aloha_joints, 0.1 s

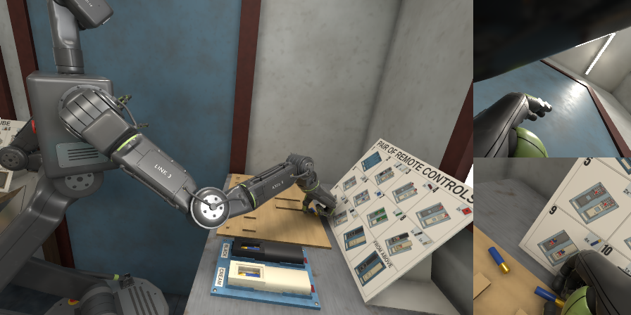R joints 41 35 -15 69 27 -69 33, 629 -418 7, 8 16 -98, 87 -48 0, 8, tips 18 30 106, 18 64 108, 6 43 74, -10 41 66, -22 39 60. L joints -45 16 -17 139 6 66 -5, 218 148 264, 84 -24 49, 44 -24 -86, 96, tips 15 12 123, 21 -106 124, 4 -106 125, -13 -107 122, -28 -104 102. Torso joints 361. Base. Camera -17 -821 435, 56 76 -33, 81 -58 8
[-0.782, 0.273, -0.303, 2.418, 0.102, 1.145, -0.083, 1.00, 0.015, 0.012, 0.123, 0.021, -0.106, 0.124, 0.004, -0.106, 0.125, -0.013, -0.107, 0.122, -0.028, -0.104, 0.102, 0.718, 0.609, -0.264, 1.205, 0.479, -1.200, 0.570, 0.09, 0.018, 0.030, 0.106, 0.018, 0.064, 0.108, 0.006, 0.043, 0.074, -0.010, 0.041, 0.066, -0.022, 0.039, 0.060, 0.361, 0.000, 0.000, 0.000]

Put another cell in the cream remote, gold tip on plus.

[-0.782, 0.273, -0.303, 2.418, 0.102, 1.144, -0.083, 1.00, 0.015, 0.012, 0.123, 0.021, -0.106, 0.124, 0.004, -0.106, 0.125, -0.013, -0.107, 0.122, -0.028, -0.104, 0.102, 0.721, 0.607, -0.265, 1.199, 0.480, -1.199, 0.568, 0.07, 0.018, 0.033, 0.106, 0.018, 0.061, 0.108, 0.006, 0.043, 0.074, -0.010, 0.041, 0.066, -0.021, 0.039, 0.060, 0.361, 0.000, 0.000, 0.000]
